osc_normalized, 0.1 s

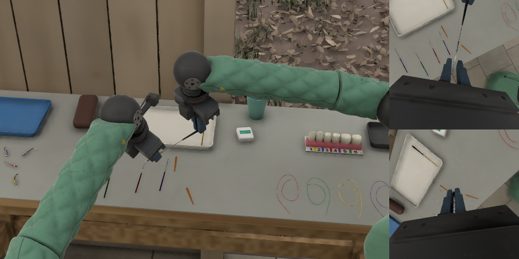R 806 -417 169, 11 -27 -96, -99 10 -14, 6. L 819 -259 169, 8 -51 -85, -99 7 -14, 13. Camera 27 538 1069, 52 -62 -59, -77 -64 0

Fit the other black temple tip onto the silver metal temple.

[0.003, 0.002, -0.002, 0.000, 0.000, 0.002, 1.00, -0.001, 0.005, -0.003, 0.000, 0.000, 0.002, 0.76]
